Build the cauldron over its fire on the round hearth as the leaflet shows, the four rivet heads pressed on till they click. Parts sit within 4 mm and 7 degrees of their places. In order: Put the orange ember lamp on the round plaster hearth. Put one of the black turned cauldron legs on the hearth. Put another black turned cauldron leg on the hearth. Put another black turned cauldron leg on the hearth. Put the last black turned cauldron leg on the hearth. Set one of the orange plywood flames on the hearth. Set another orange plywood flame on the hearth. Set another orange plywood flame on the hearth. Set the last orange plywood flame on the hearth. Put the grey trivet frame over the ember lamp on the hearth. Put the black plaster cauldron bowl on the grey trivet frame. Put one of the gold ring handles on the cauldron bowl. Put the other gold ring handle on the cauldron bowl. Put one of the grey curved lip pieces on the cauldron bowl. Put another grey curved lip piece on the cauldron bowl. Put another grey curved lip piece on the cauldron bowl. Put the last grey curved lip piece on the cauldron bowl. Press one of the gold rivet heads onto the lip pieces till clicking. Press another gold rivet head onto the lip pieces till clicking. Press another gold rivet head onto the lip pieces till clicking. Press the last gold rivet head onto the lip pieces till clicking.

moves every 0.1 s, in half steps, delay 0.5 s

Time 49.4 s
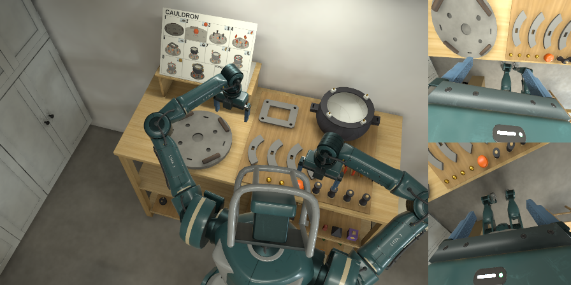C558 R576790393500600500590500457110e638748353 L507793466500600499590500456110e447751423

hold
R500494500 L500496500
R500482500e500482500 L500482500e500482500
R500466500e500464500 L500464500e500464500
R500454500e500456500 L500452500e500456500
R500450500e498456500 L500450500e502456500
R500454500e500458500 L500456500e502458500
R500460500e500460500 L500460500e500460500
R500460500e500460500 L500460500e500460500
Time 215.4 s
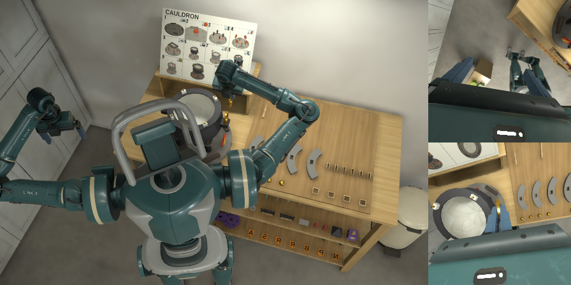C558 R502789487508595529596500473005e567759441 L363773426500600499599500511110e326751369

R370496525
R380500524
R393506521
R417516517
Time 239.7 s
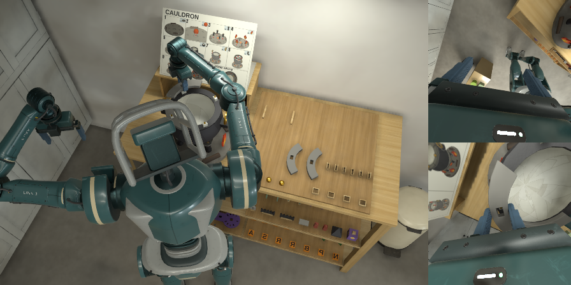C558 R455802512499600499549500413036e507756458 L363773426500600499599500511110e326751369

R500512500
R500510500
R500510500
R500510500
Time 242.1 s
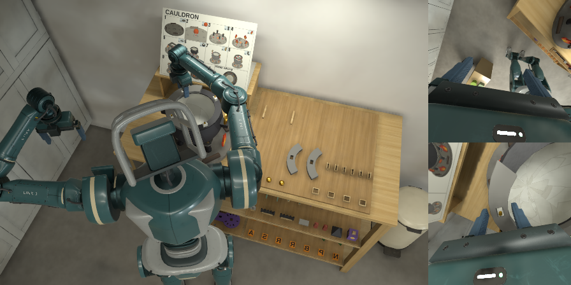C558 R455810511499600500550500413050e508761459 L363773426500600499599500511110e326751369

R512448495
R537454485500496500500
R564466474500492500500
R585480467498488500500
R599490461498486500500e617502486
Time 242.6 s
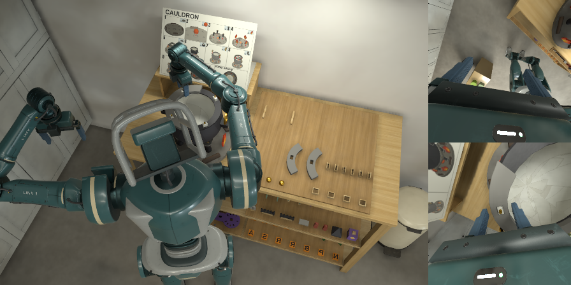C558 R455808512499600500550500413050e508760459 L363773426500600499599500511110e326751369

R601498459498484500500
R601502457498480500500
R601506457498478500500
R603512457498478500500
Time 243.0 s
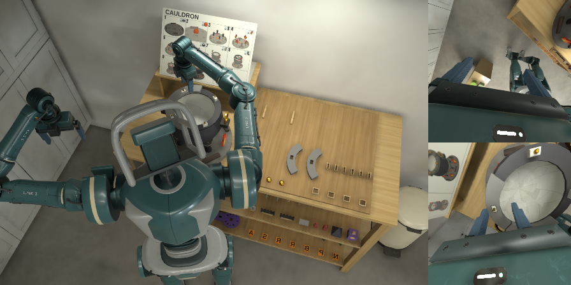C558 R463798508499600500552501415050e519756459 L363773426501600499599500511110e326751369

R601518459498478500500
R599526459500478500500e587510442
R595536460500478498500
R595544460498478498500
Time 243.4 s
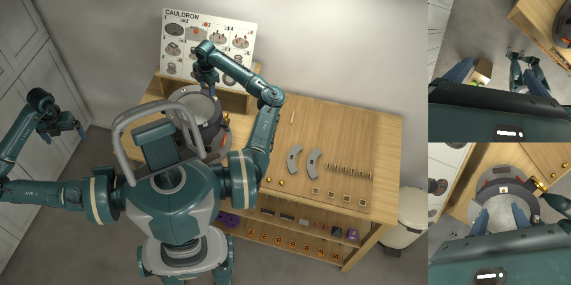C558 R484796499498600500563501422050e543758454 L363773426501600499599500511110e326752369

R591550462498478500500
R587554464500480500500
R583560465500482500500
R579566465498482500500
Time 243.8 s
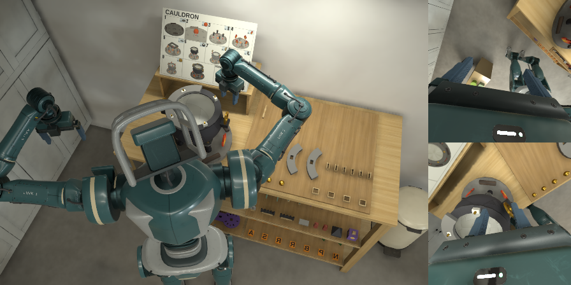C558 R507800490498600500575502434050e564761443 L363773426501600499599500511110e326751369

R577570467498482498500
R576572469500484498500
R575572467500486500500
R577572467500488500500
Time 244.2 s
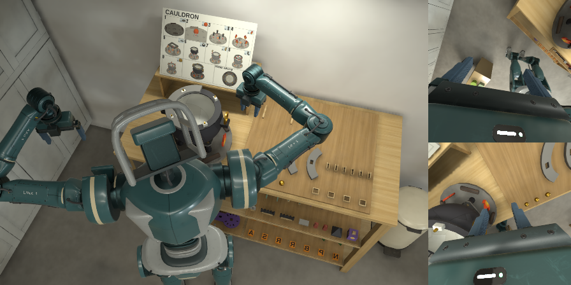C558 R527811481498600500585501447050e579765428 L363773426500600499599500511110e326751369

R575572467500488500500
R573574468500488500500
R570576470502490498500
R564576472502492498500
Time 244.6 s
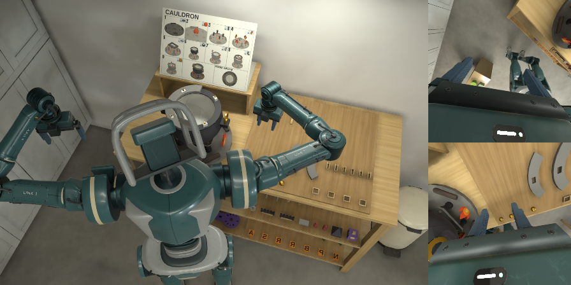C558 R544826474499600499591501459050e587766413 L363773426500600499599500511110e326751369

R548570480500494500500
R533562485
R513544493500498500500
R504528498
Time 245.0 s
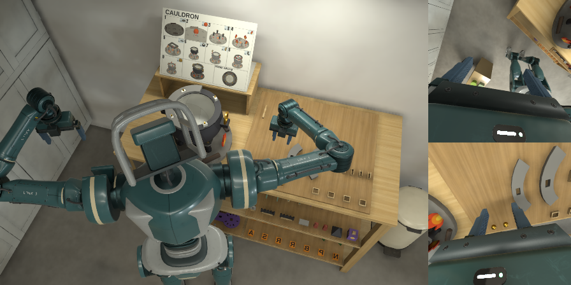C558 R560843467498600499595501468050e592766402 L363773426500600499599500511110e326751369

R500512500
R500504500
hold
hold
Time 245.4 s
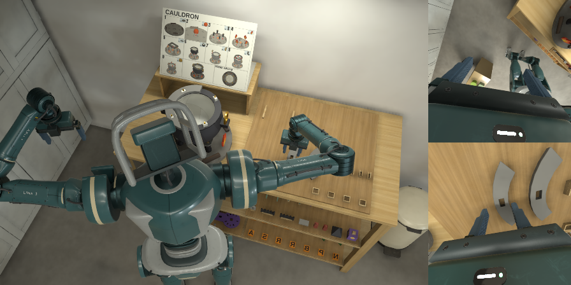C558 R571858462498600499596501472050e592767400 L363773426500600499599500511110e326751369

hold
R500506502
R500512504502502500500
R498518502
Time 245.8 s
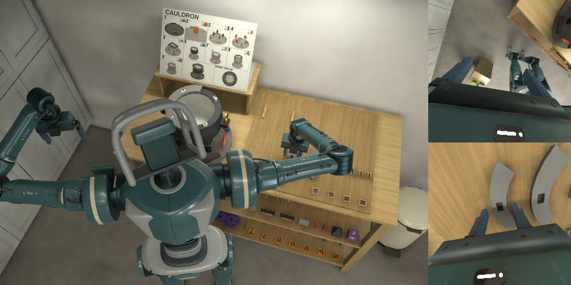C558 R572862462498600499596501473050e592768401 L363773426500600499599500511110e326751369

R498520500
R500518500
R502514500
hold
R500502500
R500500500500500498460
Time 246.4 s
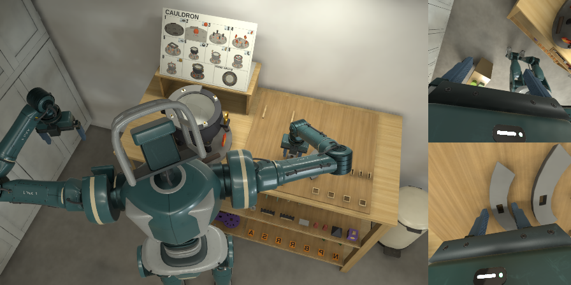C558 R572864462498600500596501472050e591769402 L363773426500600499599500511110e326751369

R500500500500500498460
R498500502500500500460
R498500500500500502461
hold
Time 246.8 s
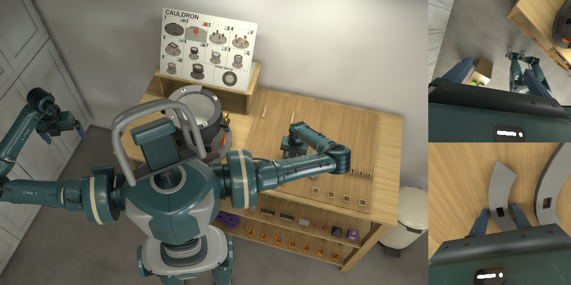C558 R572868462498600500596501472050e591770403 L363773426500600499599500511110e326751369

R500500500
hold
hold
R500486500
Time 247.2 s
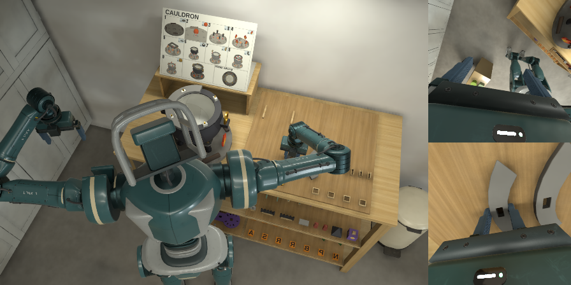C558 R572868462499600500596501472037e591770403 L363773426500600499599500511110e326751369

R498470502
R489446507500494500500
R473426512500488500500
R458414520500480500500
R446412525498472500500
